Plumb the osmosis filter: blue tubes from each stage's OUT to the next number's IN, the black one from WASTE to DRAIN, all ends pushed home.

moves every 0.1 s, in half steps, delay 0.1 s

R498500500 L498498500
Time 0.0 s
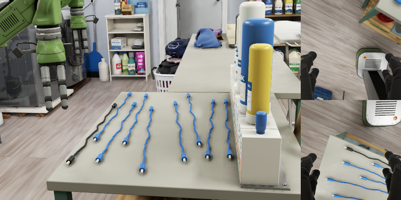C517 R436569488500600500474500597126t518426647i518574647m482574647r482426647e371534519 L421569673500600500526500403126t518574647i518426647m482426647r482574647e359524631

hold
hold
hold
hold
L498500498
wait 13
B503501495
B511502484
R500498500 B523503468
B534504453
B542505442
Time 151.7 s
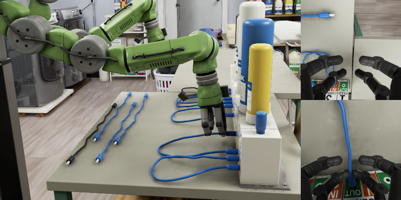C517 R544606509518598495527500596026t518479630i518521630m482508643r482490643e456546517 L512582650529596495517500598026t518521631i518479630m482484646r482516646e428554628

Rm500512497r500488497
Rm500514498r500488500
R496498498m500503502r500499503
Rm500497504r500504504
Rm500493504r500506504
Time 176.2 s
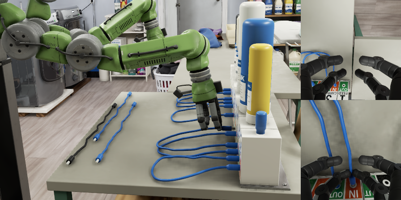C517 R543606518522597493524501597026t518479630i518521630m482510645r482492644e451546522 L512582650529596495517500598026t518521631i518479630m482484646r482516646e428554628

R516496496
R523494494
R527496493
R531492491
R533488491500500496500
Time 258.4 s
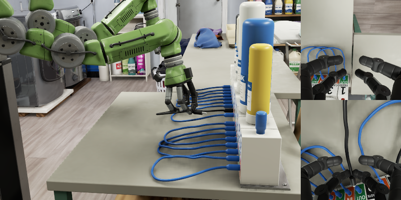C517 R527600542523596485553501585026t518479630i518521630m482510644r482492644e437546533 L512572650529595495517500598026t518521631i518479631m482484646r482517646e432551629

R555530486500450498500
R545528485500466498500
R531518487502484498500
R515506490502494498500
hold
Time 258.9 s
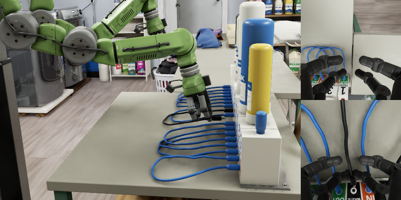C517 R539607540526596493524500597026t518479630i518521630m482510644r482492644e446543531 L512572650529596495517500598026t518521631i518479631m482484646r482517646e432551629

hold
hold
hold
R506498497500504502500
R512496497500506504500
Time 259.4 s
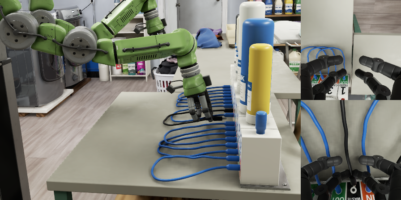C517 R540607540527596493524500597026t518479630i518521630m482510644r482492644e446543531 L512572650529596495517500598026t518521631i518479631m482484646r482517646e432551629

R518492496503508506500
R518492496503508506500
R514494497
R508498495500502502500
R506502495
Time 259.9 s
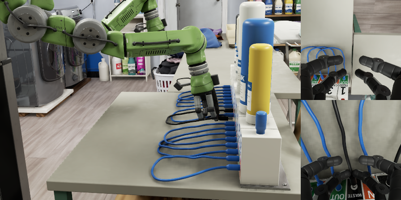C517 R544606539522597493529500596026t518479630i518521630m482510644r482492644e454536531 L512572650529596495517500598026t518521631i518479631m482484646r482517646e432551629

R508500497
R508500497
R508496497
hold
Rr500522487
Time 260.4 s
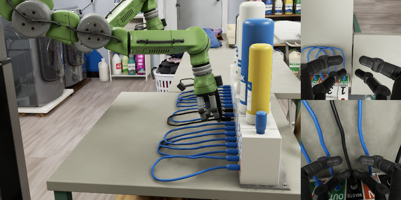C517 R546606539521597493529500596026t518479630i518521630m482510644r482492644e457532532 L512572650529595495517500598026t518521631i518479631m482484646r482517646e432551629

hold
Rr500523486
R502496496
R510496495
R518494494
R523494494
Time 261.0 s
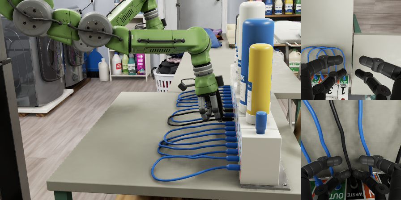C517 R547606538521597493529500596026t518479630i518521630m482510644r482492644e458531531 L512572650529595495517500598026t518521631i518479631m482484646r482517646e432551629

R527492493
R529488493
R523490492e526446499
Rr500524486e512468499
hold
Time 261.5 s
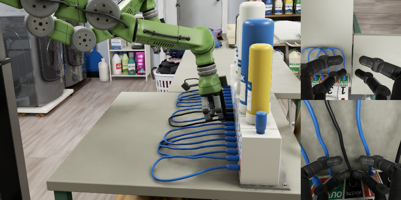C517 R549607538520598493530501595026t518479630i518521630m482509643r482491643e466520532 L511572651530595495517500598026t518521631i518479631m482484646r482517646e432552629

hold
hold
Rm500512499r500488499
Rm500512498r500488498
Rm500512497r500488497
Rm500507501r500492501
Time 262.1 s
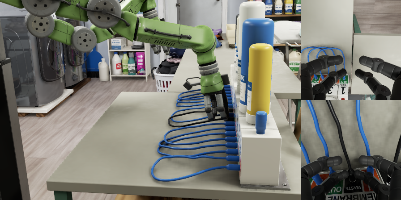C517 R553605538523597493529500596026t518479630i518521630m482516642r482485641e467518532 L512572651529595495517500598026t518521631i518479631m482484646r482517646e432552629

Rm500500504r500500504
Rm500491503r500511503
Rm500488503r500512503
Rm500493503r500505503
Rm500500502r500498503
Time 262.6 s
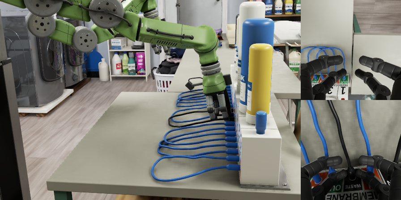C517 R553605537522597493529500596027t518478630i518521630m482515644r482487644e467518532 L512572650529595495517500598026t518521631i518479631m482484646r482517646e432552629

Rm500504501r500494502
Rm500505500r500493501
Rm500504499r500497499
Rm500501500r500501499
Rm500499500r500503499
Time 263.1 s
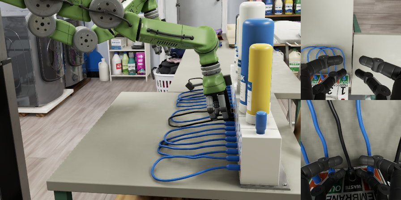C517 R553606537522597493529500596026t518479631i518521630m482518647r482481647e467518532 L512572650529596495517500598026t518521631i518479631m482484646r482517646e432552629

R492492499m500498500e494508499 Le504502500
R488480501
R478462504m500499500
R462446506e448560499
R445434510
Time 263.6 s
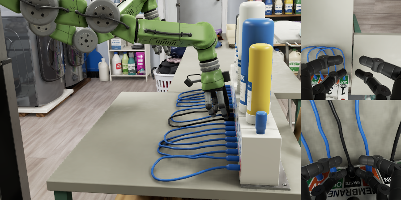C517 R551602538522597493529500596026t518479630i518521630m482517646r482484646e463522532 L512572650529596495517500598026t518521631i518479631m482484646r482517646e432552629

R419438512
R399446514
R389456515
R389460517
R389462517
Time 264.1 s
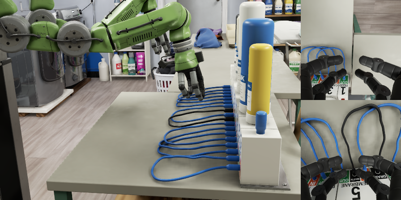C517 R529587542523597493529500596026t518479630i518521630m482517646r482484646e440539531 L512572650529596495517500598026t518521631i518479631m482484646r482517646e432552629

R393464515
R403466512
R421472512500500502500
R444482508
R468490503
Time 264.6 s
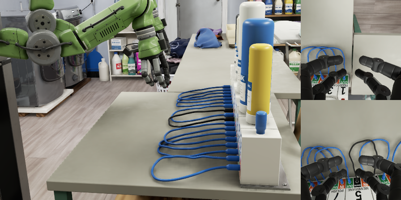C517 R503577546523597493529499596026t518479630i518521630m482517646r482484646e419543530 L512572650529596495517500598026t518521631i518479631m482484646r482517646e432552629

R486496501
hold
hold
hold
hold
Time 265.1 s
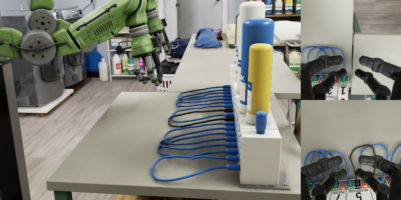C517 R499576546522597493529500596026t518479630i518521630m482517646r482484646e416543530 L512572650529596495517500598026t518521631i518479631m482484646r482517646e432552629

hold
hold
hold
hold
hold
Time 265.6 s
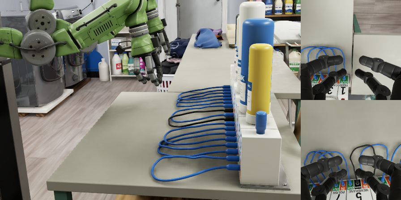C517 R499576546522597493529500596026t518479630i518521630m482517646r482484646e416543530 L512572650529596495517500598026t518521631i518479631m482484646r482517646e432552629

hold
hold
hold
hold
hold
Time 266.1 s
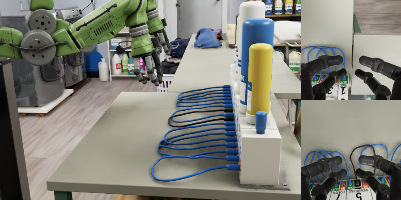C517 R499576546522597493529500596026t518479630i518521630m482517646r482484646e416543530 L512572650529596495517500598026t518521631i518479631m482484646r482517646e432552629

done
